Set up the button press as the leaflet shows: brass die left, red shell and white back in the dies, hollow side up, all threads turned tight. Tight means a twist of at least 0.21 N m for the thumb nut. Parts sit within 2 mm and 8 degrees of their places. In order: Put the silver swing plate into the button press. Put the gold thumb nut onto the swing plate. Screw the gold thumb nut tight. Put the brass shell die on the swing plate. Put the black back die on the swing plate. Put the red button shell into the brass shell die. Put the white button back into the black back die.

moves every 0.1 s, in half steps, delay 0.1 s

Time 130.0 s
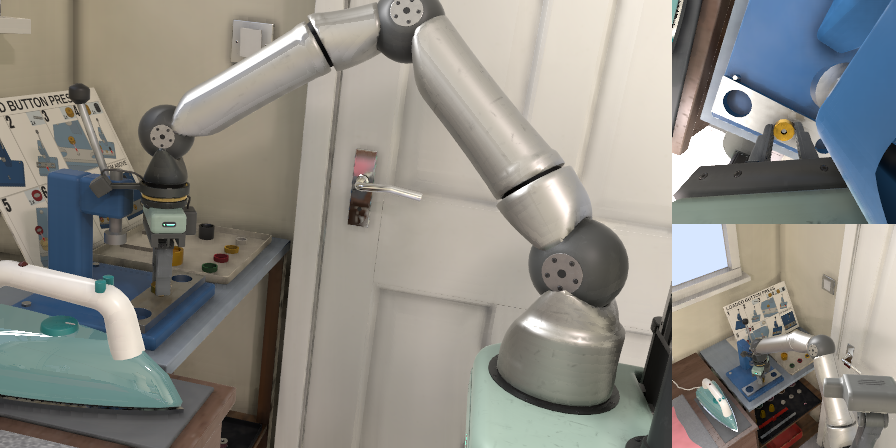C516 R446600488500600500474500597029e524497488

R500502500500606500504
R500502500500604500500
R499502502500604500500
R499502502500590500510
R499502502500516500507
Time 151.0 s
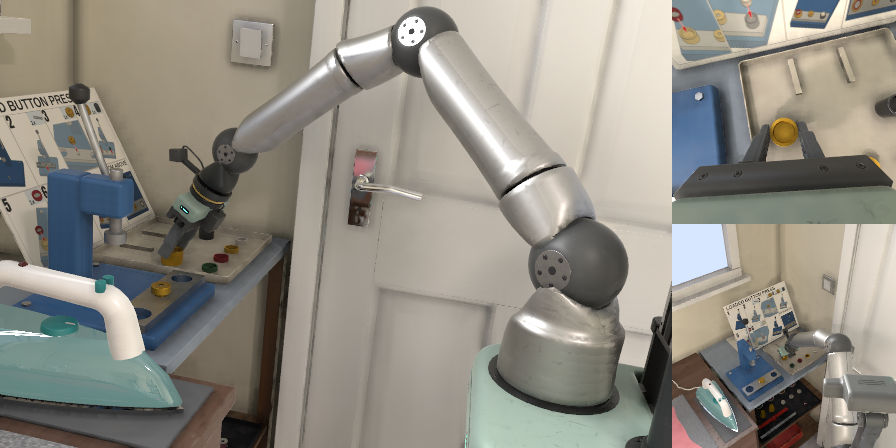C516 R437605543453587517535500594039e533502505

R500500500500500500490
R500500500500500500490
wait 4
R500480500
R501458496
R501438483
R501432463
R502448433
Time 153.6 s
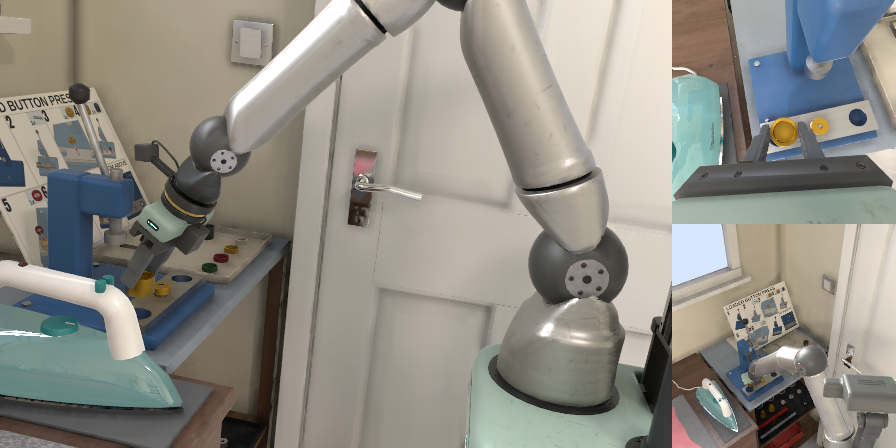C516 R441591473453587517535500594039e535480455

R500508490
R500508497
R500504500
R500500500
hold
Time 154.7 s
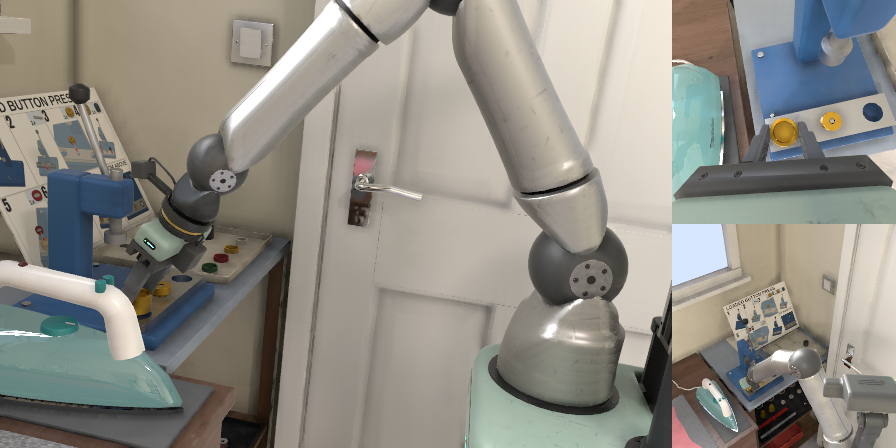C516 R441597470453587517535500594039e532481452

R500518500
R501514498
R500508500
R500502500
hold
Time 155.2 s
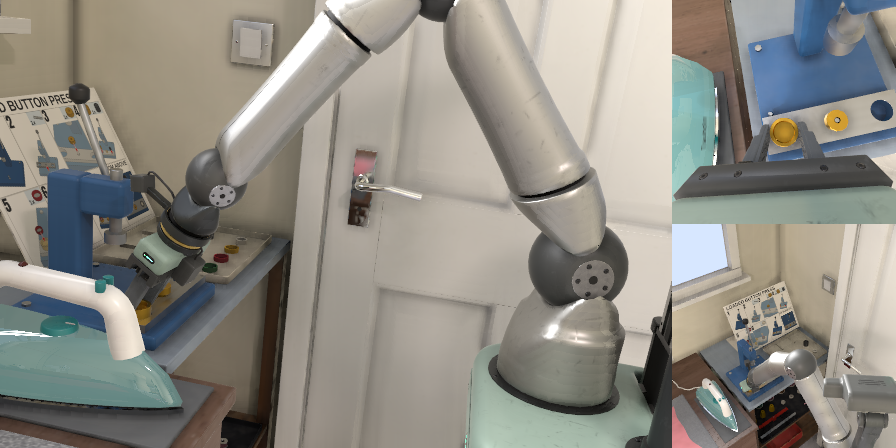C516 R440600470453587517534500594039e529483451

hold
R500500500500500500512
hold
hold
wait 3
R501482508
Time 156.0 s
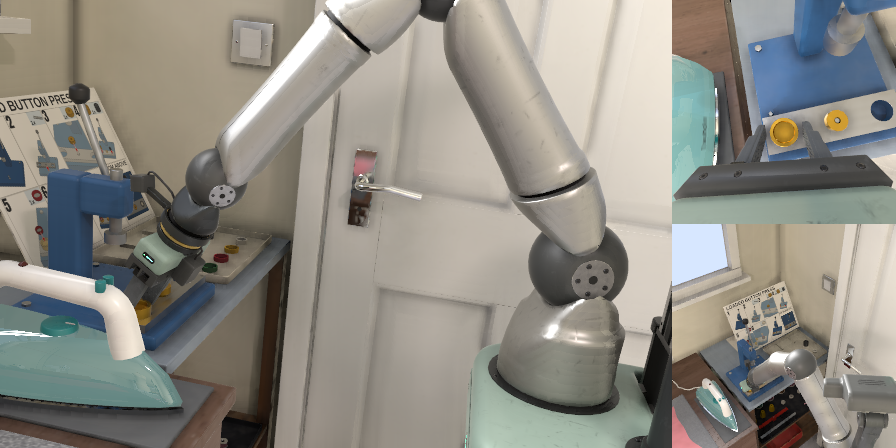C516 R440600470453587517535500594051e529483451

R501464521
R503464554
R502476581500502500500e519494569
R503488599500506500500e511502570
R505496606500510500500
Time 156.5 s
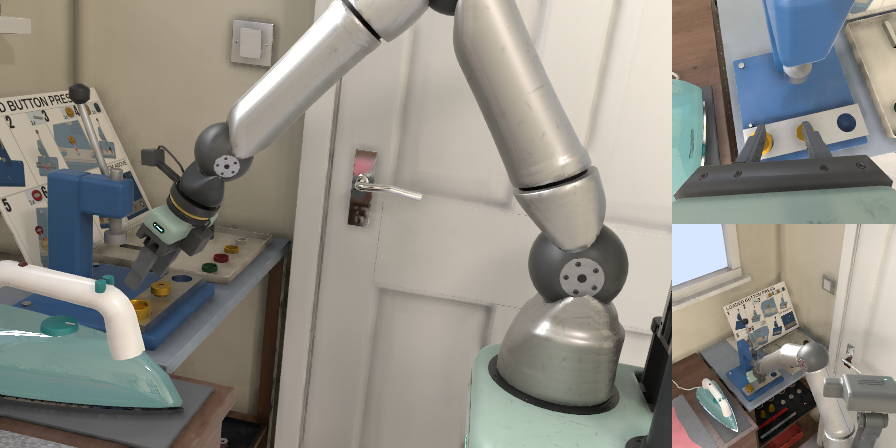C516 R441593484454587518536500593051e533481461

R505502609499514502500
R506502612499518502500
R504498611502520501500
R505500609502520501500
R504500611502520501500
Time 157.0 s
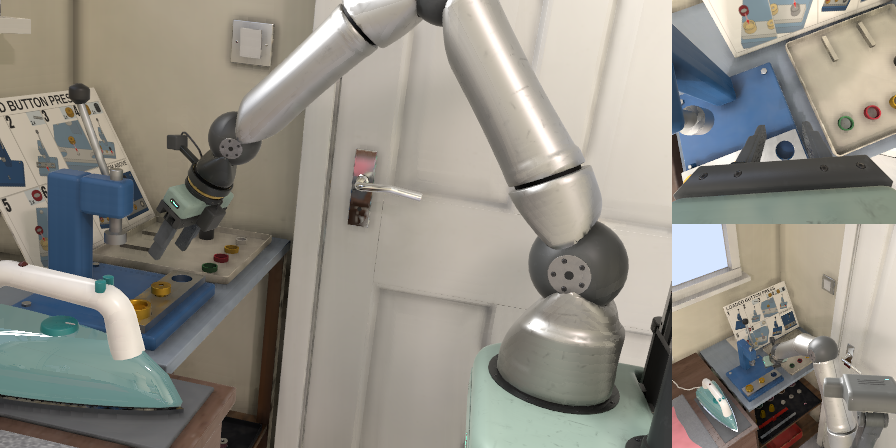C516 R442593514456586525550500587051e534484475

R506500612502520501497
R505500609502520501500
R505498609502520501500
R507500610500520500500
R507500610502520501500
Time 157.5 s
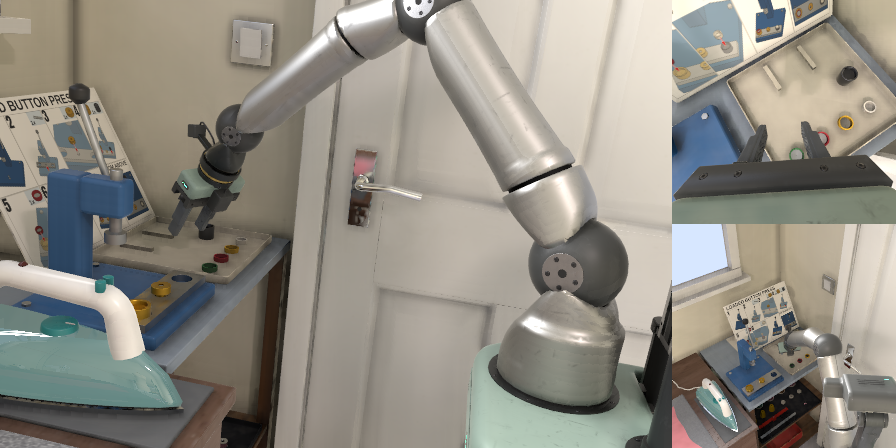C516 R444593545461586534566500576048e531490487

R505500609502518501500
R503500605502514501500
R504500595502510501500
R503500579
R503502564e508534545
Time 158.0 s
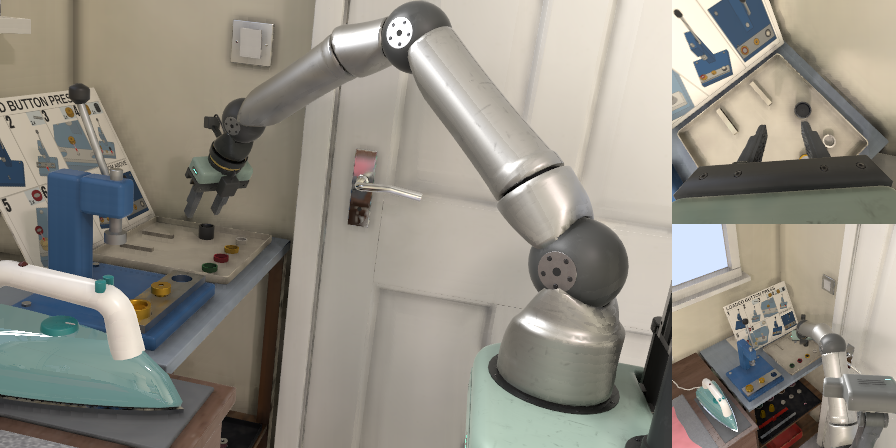C516 R445593573466586539575500566048e529501500

R503508551
R501512534
R499512520
R500510513
R499508507
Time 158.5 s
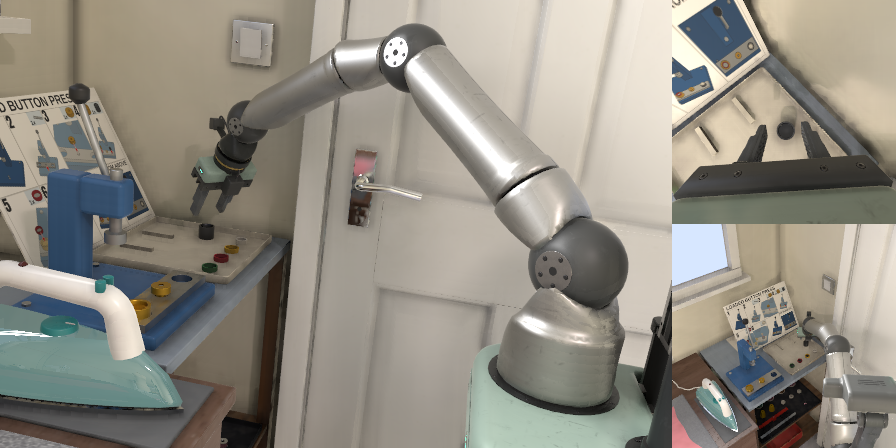C516 R446596584466585539575500566048e530508509

R499506502
hold
hold
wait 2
R498514499
R498528499
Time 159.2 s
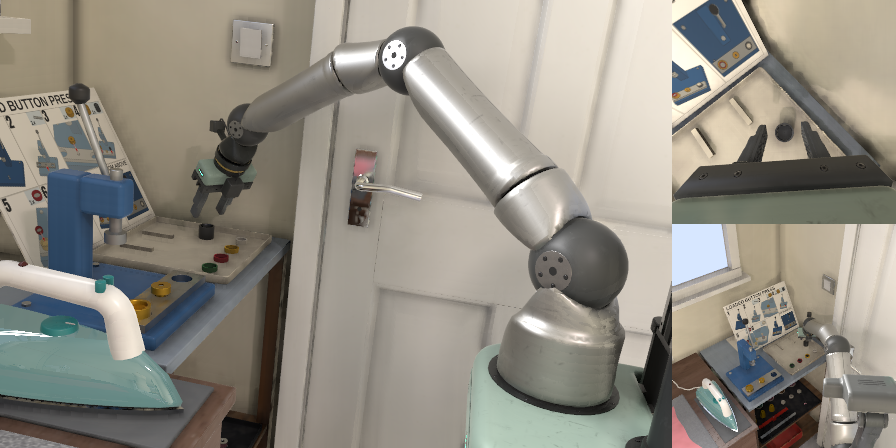C516 R445597584466585539575500566048e530509510

R498532499
R500528500
R500520500
R502512501
R502506501
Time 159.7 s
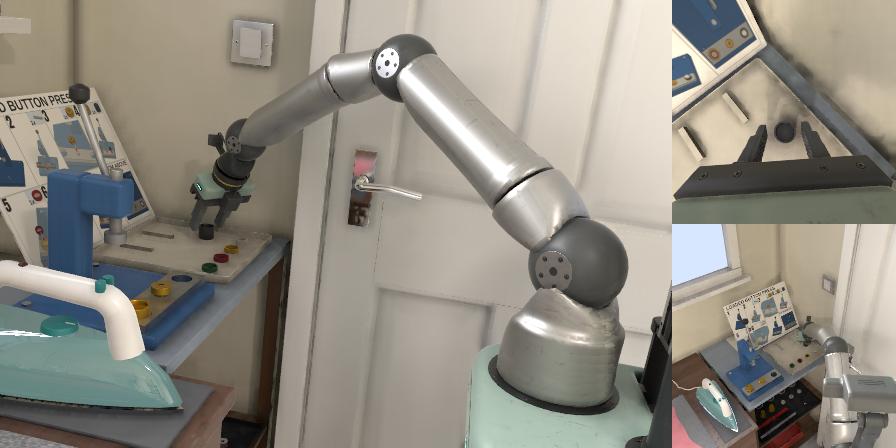C516 R445604584466585539575500566048e528512510

R500502500
hold
R500500500500500500460
R500500500500500500460
R500500500500500500463
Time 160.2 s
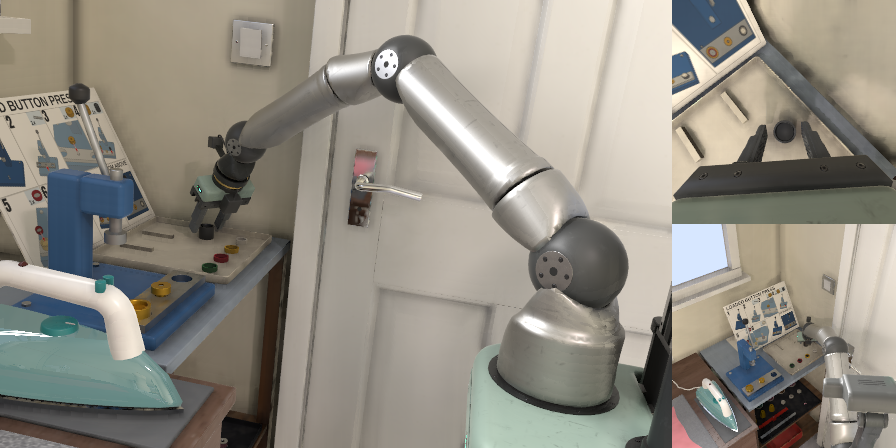C516 R445605584466585539575500566037e527513510

hold
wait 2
R500480500
R501456496
R502436481
R501432460
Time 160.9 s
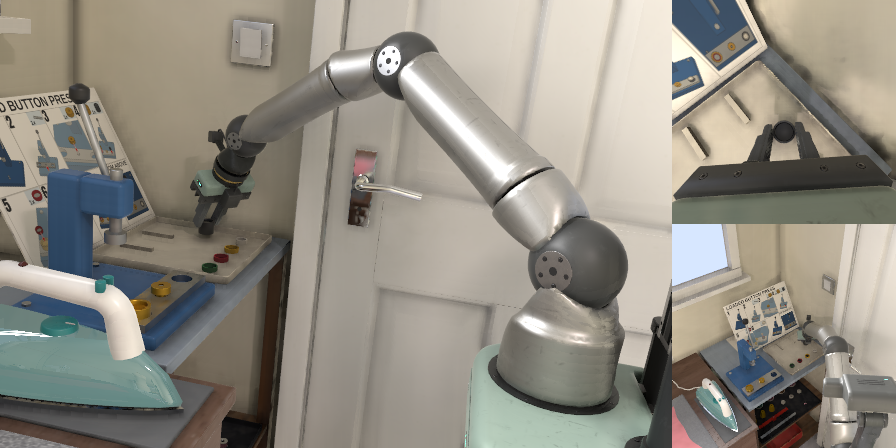C516 R445600584466585539575500566031e529510510

R502450430500496500500
R505474407498494499500
R505492397498494499500
R504498396500494500500
R505500394500494500500
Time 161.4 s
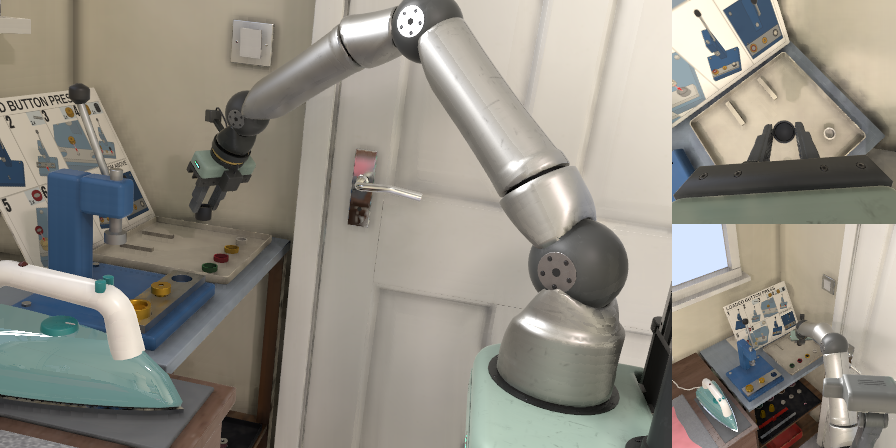C516 R446590564464585538573500569031e532496496

R505500394500492500500
R504500396500492500500
R504500396498494499500
R504500396498494499500
R505500401500494500500e508476445
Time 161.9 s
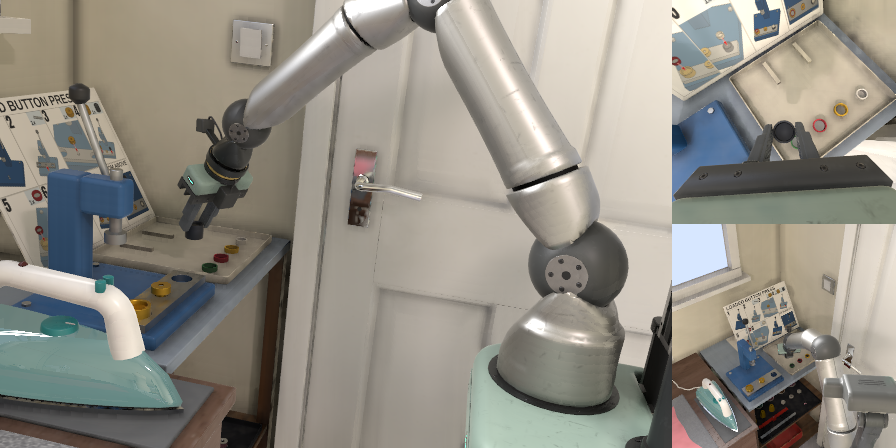C516 R447590534462585535568500573031e533485479

R505500414
R503502428
R502504443
R502506456
R502508468
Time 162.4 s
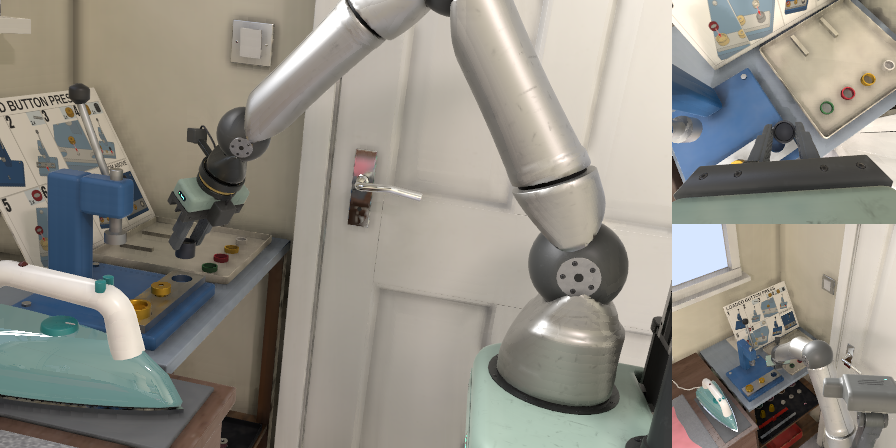C516 R448590512461585534566500575031e534481465

R502512478
R500510490
R499508494
hold
R500502500
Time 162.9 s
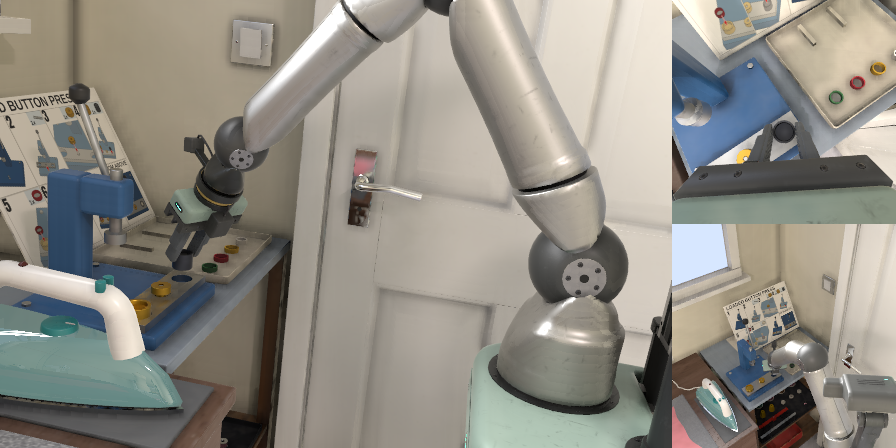C516 R449593507461585534566500575031e533481461

hold
hold
hold
R500508500
R502516501
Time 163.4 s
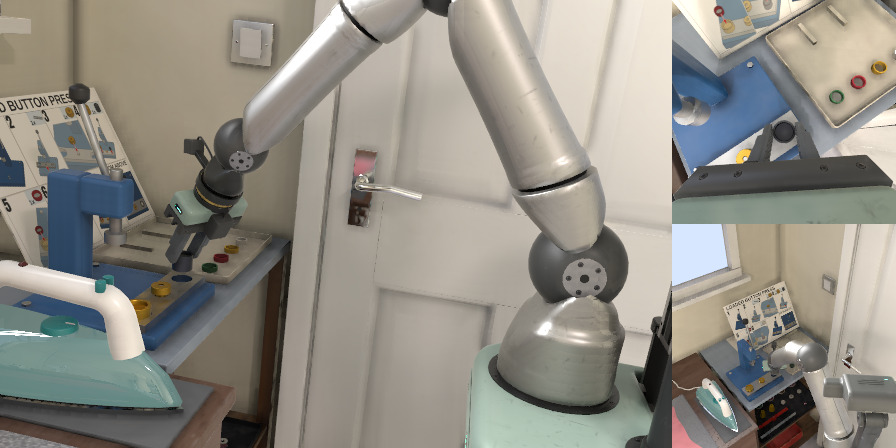C516 R449593507461585534566500575031e532481461

R502518501
R500516500
R500518500
R500518500
R500514500
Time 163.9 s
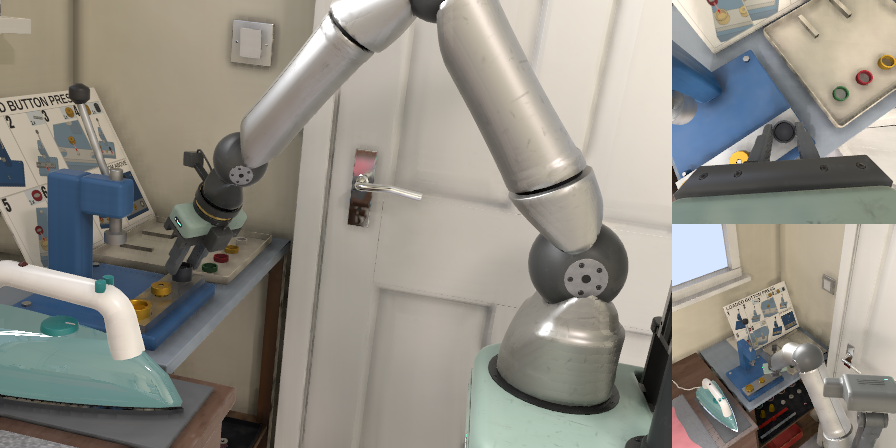C516 R449599507461585534566500575031e529483460

R500510500
R500506500
hold
hold
R500502500500500500512
hold
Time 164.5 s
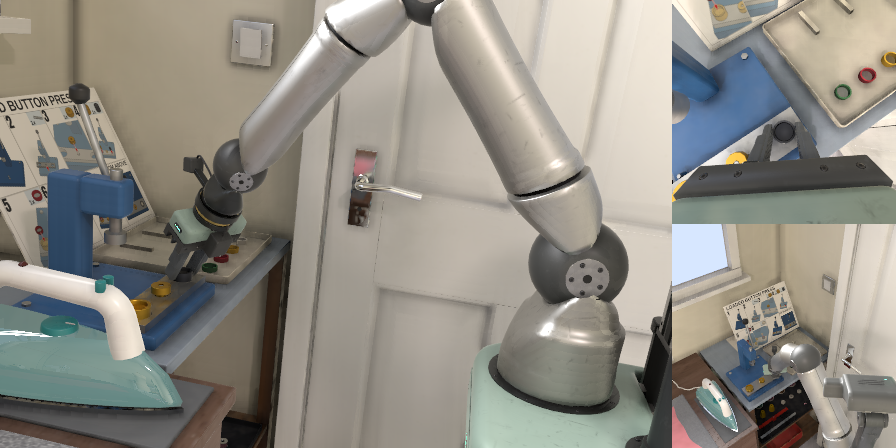C516 R449600507461585534566500575031e527484459

hold
hold
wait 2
R502482507
R503464518500498500500
R509464546498494499500
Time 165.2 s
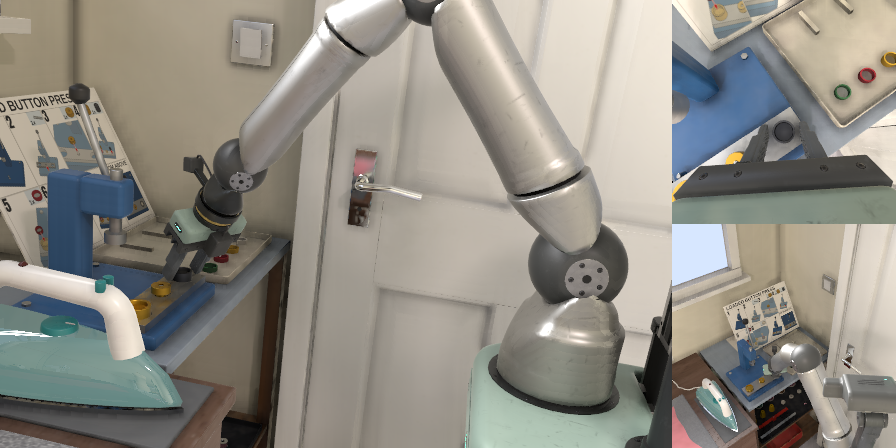C516 R449599508461585534566500575043e528484460

R512474571500488497500
R516486589500482497500
R519496595497478498500e539512602
R518500599497476498500e542520605
R518500593498474499500e546526603
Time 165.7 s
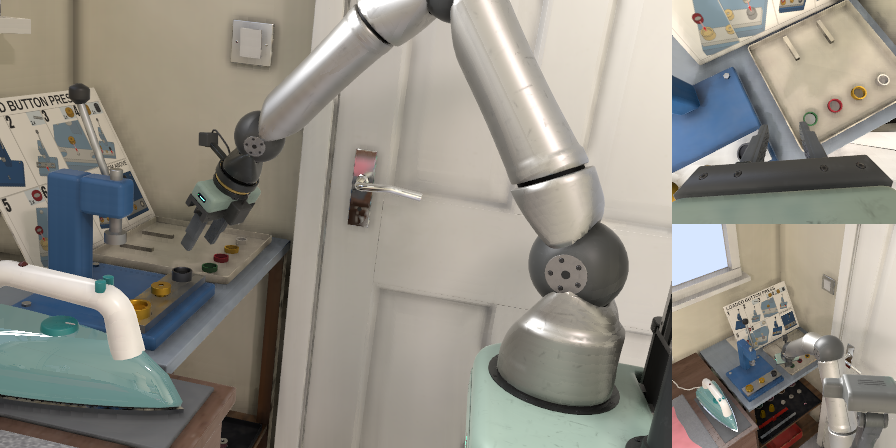C516 R452593527458586528556500583043e538483481

R516500582498478499500e543528591
R514504570498484499500e534528573
R509510553e520526552
R509514540500498500500e509520533
R506518525
